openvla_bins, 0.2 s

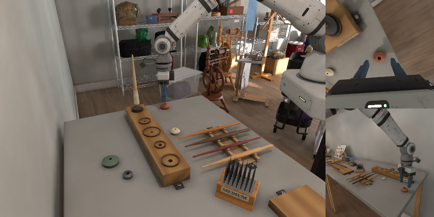R 7 -56 990, 3 89 45, 5 -45 89, 63. Camera 1258, -3 -89 -45

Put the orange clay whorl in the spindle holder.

127 131 129 128 128 128 146
